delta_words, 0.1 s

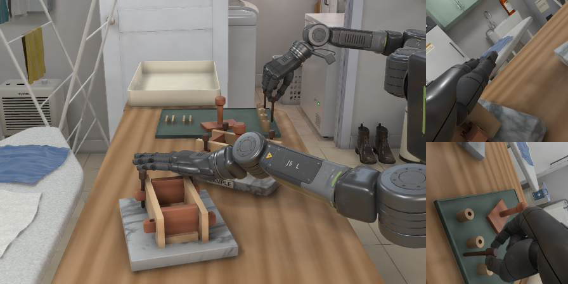R 181 416 1498, -21 95 24, -84 -5 -54, 3, tips 16 33 124, 16 58 125, 7 44 71, -10 40 62, -21 39 56. L -80 476 973, -43 88 21, 78 48 -40, 29, tips 55 -104 74, 26 -141 101, 4 -155 100, -17 -145 97, -40 -123 85. Base. Camera 506, 0 35 94, 100 0 0

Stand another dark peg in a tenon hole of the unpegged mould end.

R left 2 up 33 near 2 tipaway 0 close 3t501512496i502488496m500500498r500500497l501501498 L down 3 away 1 tipaway 0 open 1i500497496m500500500l500500501
